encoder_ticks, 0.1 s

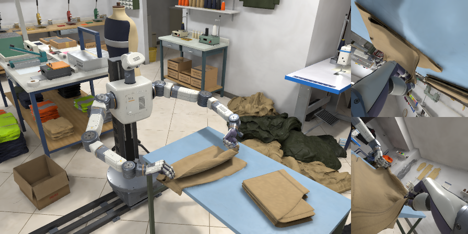R joints 71 36 -76 55 -8 39 73, 761 -144 787, 50 61 -62, 25 58 77, 0, tips 15 41 125, 23 53 127, 4 50 126, -13 48 122, -28 49 110. L joints 82 40 -86 47 153 -45 165, 814 273 809, 94 -33 -2, 28 77 57, 0, tips 16 -41 125, 23 -54 127, 3 -45 125, -13 -47 121, -27 -49 109. Torso joints 457. Base. Camera 1723 -795 1725, -73 51 -46, 58 82 0
2860,2459,1178,2671,1960,2495,2880,0,15,41,125,23,53,127,4,50,126,-13,48,122,-28,49,110,2976,2506,1064,2587,3785,1531,3926,0,16,-41,125,23,-54,127,3,-45,125,-13,-47,121,-27,-49,109,457,0,0,2048

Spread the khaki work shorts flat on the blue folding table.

2853,2449,1176,2657,1970,2472,2899,0,20,80,105,18,29,116,5,39,120,-13,48,122,-28,49,110,2958,2455,1097,2492,3742,1497,3951,1,20,-76,106,19,-31,117,5,-37,120,-13,-48,121,-28,-49,109,458,0,0,2048
